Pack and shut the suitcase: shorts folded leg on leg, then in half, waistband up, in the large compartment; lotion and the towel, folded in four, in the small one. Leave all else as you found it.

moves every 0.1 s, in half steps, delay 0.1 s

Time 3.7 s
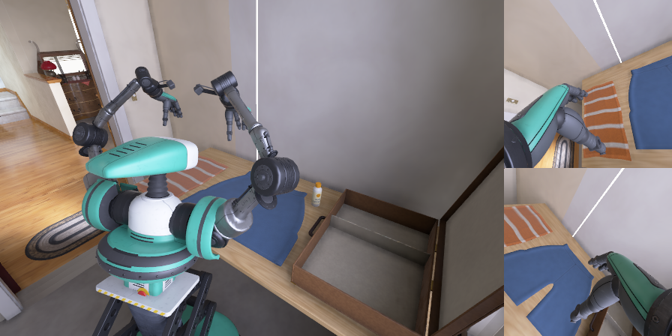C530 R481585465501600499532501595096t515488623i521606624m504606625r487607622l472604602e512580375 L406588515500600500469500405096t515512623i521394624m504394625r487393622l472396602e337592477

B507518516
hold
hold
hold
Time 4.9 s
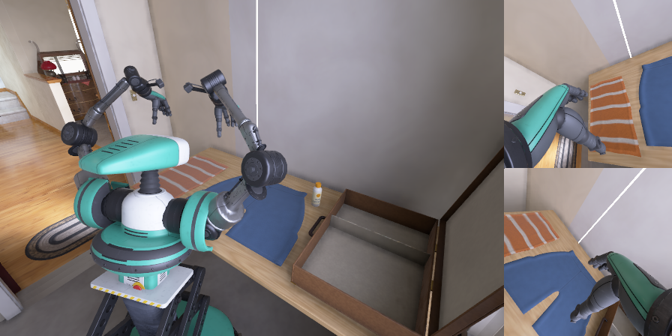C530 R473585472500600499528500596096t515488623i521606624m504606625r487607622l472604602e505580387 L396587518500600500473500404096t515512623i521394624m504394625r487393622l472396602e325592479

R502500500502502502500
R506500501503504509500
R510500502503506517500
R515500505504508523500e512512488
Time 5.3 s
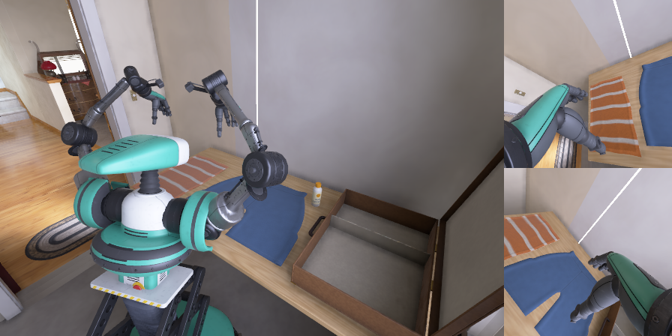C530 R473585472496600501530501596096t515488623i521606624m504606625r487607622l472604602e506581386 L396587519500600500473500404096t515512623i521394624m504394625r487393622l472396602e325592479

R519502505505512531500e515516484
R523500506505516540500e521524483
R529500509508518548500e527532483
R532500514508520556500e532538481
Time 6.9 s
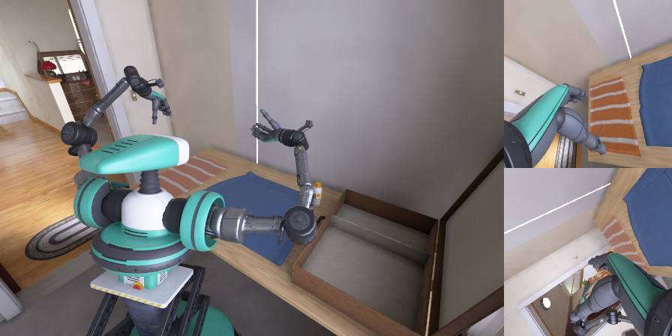C530 R509586499436439546473574561096t515488623i521606624m504606625r487607622l472604602e533628383 L396587518500600500473500404096t515512623i521394624m504394625r487393622l472396602e325592479

R512596606446486622500e509584565
R482606613442480620500e502576571
R463612617436478623500e494568578
R470588612436486621500e491548576
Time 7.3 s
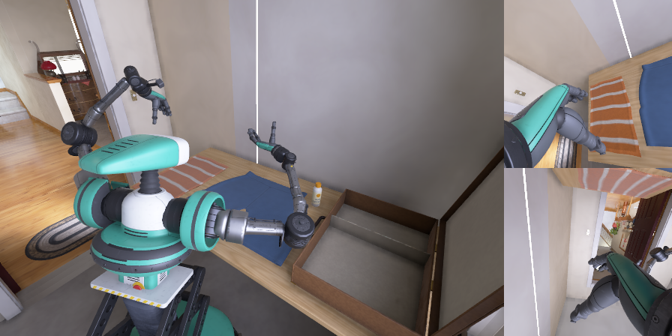C530 R511606523495430571412537529096t515488623i521606624m504606625r487607622l472604602e535647397 L396587518500600500473500404096t515512623i521394624m504394625r487393622l472396602e325592479

R502550594445500606500e492520559
R531524568452510587500e495502542
R540514550452512575500
R532520540452510567500
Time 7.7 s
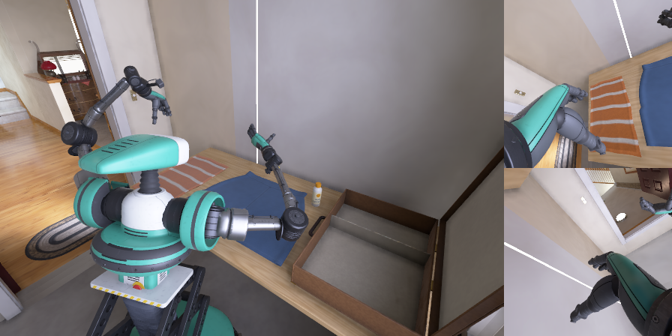C530 R514618543533475591407474526096t515488623i521606624m504606625r487607622l472604602e533653411 L396587519500600500473500404096t515512623i521394624m504394625r487393622l472396602e325592479

R517528531450504562500e499482526
R498536522449500558500e497486526
R486544512444496551500e498482524
R486550502442496543500
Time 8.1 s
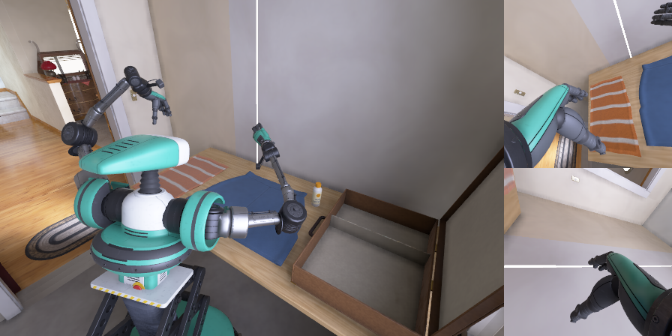C530 R515628550534527590426449544096t515488623i521606624m504606625r487607622l472604602e533650417 L396588519500600500473500404096t515512623i521394624m504394625r487393622l472396602e325592479

R494558489442498528500
R508560477444500517500
R522560467448500507500
R527554462451500501500
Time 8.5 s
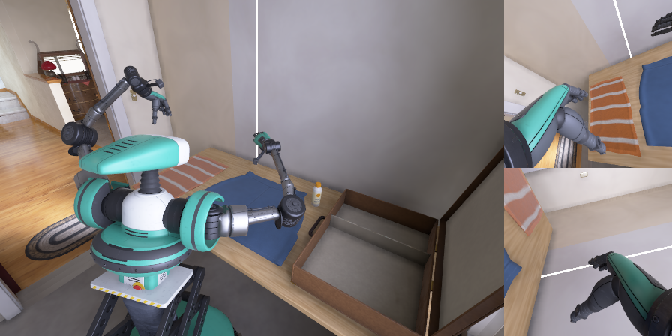C530 R515642547524568569435459563096t515488623i521606624m504606625r487607622l472604602e532647421 L396587519500600500473500404096t515512623i521394624m504394625r487393622l472396602e325592479

R528548458456500498500
R524540457460498499500
R522534457464498500500
R518526458468498498500
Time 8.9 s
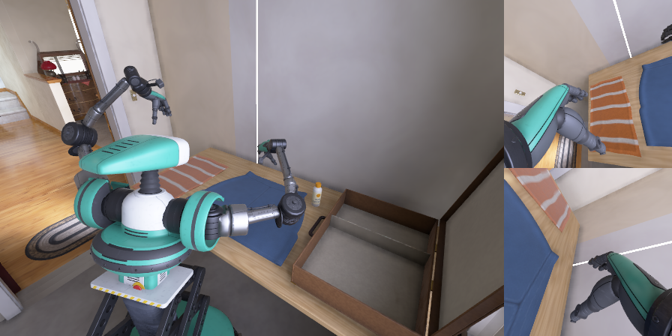C530 R520653537524586545434481572096t515488623i521606624m504606625r487607622l472604602e533644421 L396587519500600500473500404096t515512623i521394624m504394625r487393622l472396602e325592479

R515520462472496499500
R510514465475496502500
R507510471482496501500
R506508477486498502500
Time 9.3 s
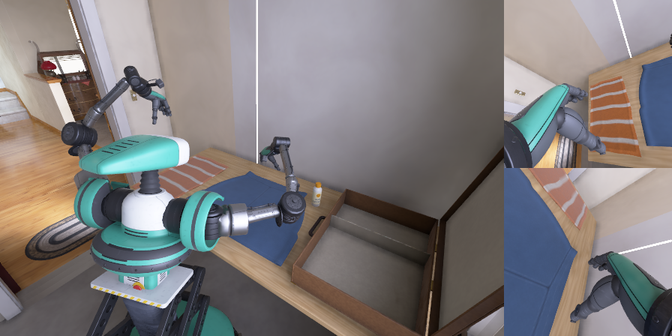C530 R523657528523593528432495573096t515488623i521606624m504606625r487607622l472604602e533643422 L396587519500600500473500404096t515512623i521394624m504394625r487393622l472396602e325592479

R505506483490498500500
R502502490494498501500
hold
hold
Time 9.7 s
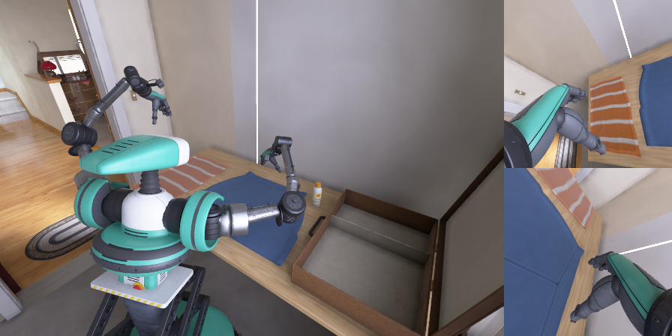C530 R524659525522595522431500572096t515488623i521606624m504606625r487607622l472604602e533643421 L396587519500600500473500404096t515512623i521394624m504394625r487393622l472396602e325592479

hold
Lt500502500i500497499m500499500
Lt500509496i500489495m500493497r500497498l500499499
Lt500517490i500482488m500485490r500489494l499493496
Lt500519487i500482487m500484488r500485491l499489492
Lt501515488i500486488m500484488r500485489l498482484
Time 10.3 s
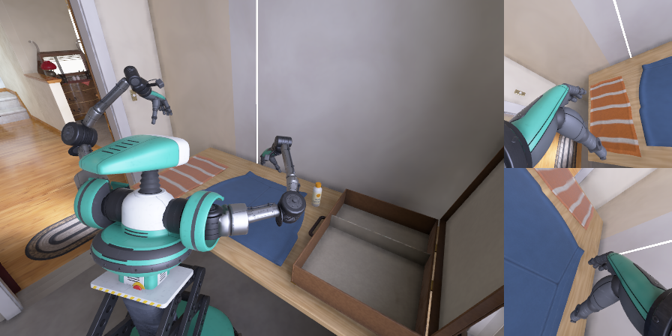C530 R524659525522595522431500572096t515488623i521606624m504606625r487607622l472604602e533643422 L396587519500600500473500404096t515521619i521384620m504386621r487389619l472395602e325592479

Lt503508492i500492492
Lt500504496m500494495r500493494
Lr500494495
Ll499497496
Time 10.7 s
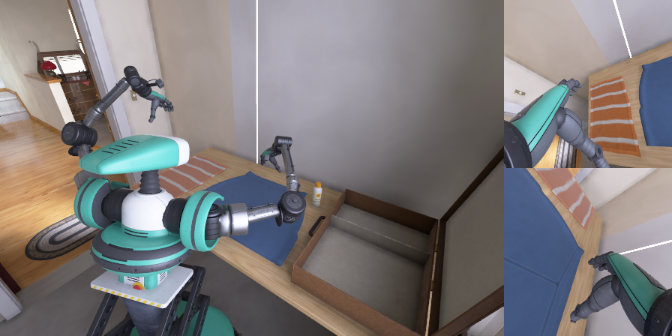C530 R524659525522595522431500572096t515488623i521606624m504606625r487607622l472604602e533643422 L396587519500600500473500404096t517536607i521370607m504371609r487374608l471380589e325592479

R500500500 L507506493500506500500t499500500
R502502500498500500500t500501500i500499500m500498500r500499500l500499501 L515514486500512500500l499496495
R502504502t500504501i500498501m500499500 L524522478500520500500i500501501m500501501l499497496
R501504504t500501500m500499500 L534530469500526500500t500499501r500501501l499497496
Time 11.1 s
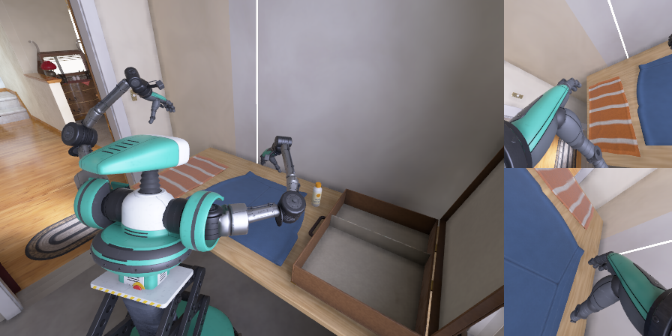C530 R524659525522595521431500572096t515488623i521605624m504606625r487606622l472604602e532643422 L398589517500600500469500405096t515536606i521370607m504370608r487369605l471379588e325593480

R503506505500498502500t500501501i500499501m500498500r500498500l500499501 L539536464500530500500t500497502i500502501m500501500
R503508505 L539536464500532500500t500499501i500501501m500501501
R503506505498500502500i500499500m500498500r500498500 L541536465498532500500e497512508
R503506505498500502500t500502501m500498500l500499500 L540536467498530500500r500501501l499498498
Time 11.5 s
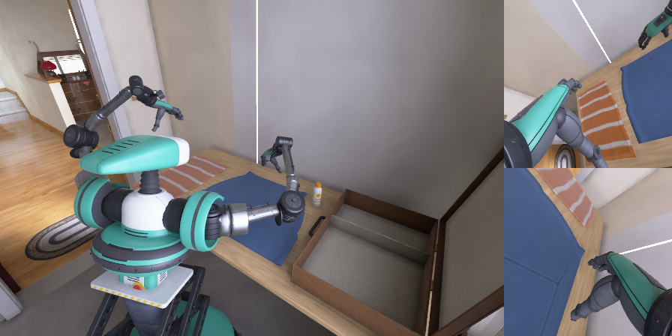C530 R524660526521596521430500571096t515490624i521602625m504604625r488604622l472602604e532643423 L406596510499600501449500414096t515535608i521372608m504371609r487370605l470378587e324596482

R503506505t500504501i500501500m500499500r500499500 L538536466500530498500
R503508505498498502500t500502500i500504499m500499500 L539538464500532498500t500499501i500501501m500501501
R503506505t500502500i500503499r500498500 L539538464498532500500
R503506505t500508502i500498501m500497500r500497500l499502499 L539538464498530500500i500501501r500501501
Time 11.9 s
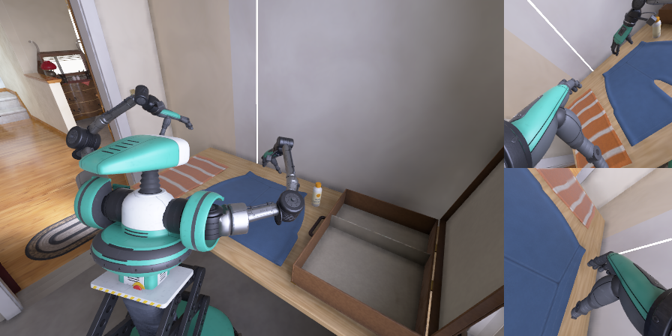C530 R525662527520596519430500571094t515493624i521602626m504602625r488603622l473598606e532644425 L415604503500600501430500428096t515535608i521372608m504372610r487371606l470377586e324599484

R503508505500500502500t500501500i500498500 L539540464500530500500
R503508505t500503501i500497501r500497500l500501500 L539540464500530498500t500499501i500501501m500501501l501501501
R503506507498498502500t500494498i500504499m500499500r500499500 L538540466498530498500e510512514
R503506507t500500499i500502499m500497500r500498500l499500500 L536540466498532500500t500499501i500501501r500501501
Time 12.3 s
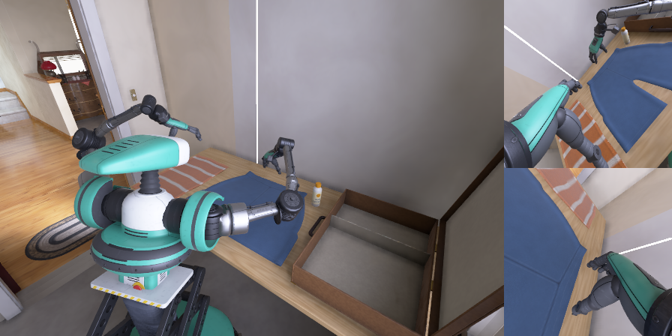C530 R526664528518596519429500571087t515497625i521598627m504600625r488600622l472598606e531644426 L424613495500600501416500446096t515534609i521373609m504372611r487372607l470377586e327603488

R503506505i500500499l500499500 L537542464500532500500
R505512505t500503500i500496500m500497500r500497500l500498501 L539544464500530500500t500499501i500501501m500501501r500501501
R505510507500500502500i500496500l501500500 L539544464500530500500l500501501
R503508507t500504500i500499500r500497500l500498501 L537544464498532498500t500499501i500501501m500501501r500501501l500500501
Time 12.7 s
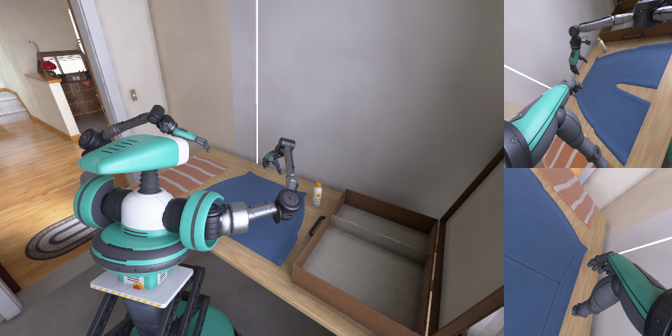C530 R527666530518597518429500570086t515497625i521598626m504597625r488597622l472597606e530644427 L432623488499600500405500467096t515533610i521374611m504373612r488373608l470378587e331606492

R503508505t499500500m500499500r500499500l500501500 L537546464498532498500t500497501i500502501m500501500l500501501e527518517
R501510504t500503500i500497500m500497500r500497500l500499501 L537548464500530500500t500499501m500501501r500502501e527516517
R503510507m500497500l500498501 L537550464500530500500t500499501i500502501l500501501e531522520
R505510507t500504500i500497500m500496500r500497500l500496502 L537550462500530498500t500501500i500500501m500501501e533522518
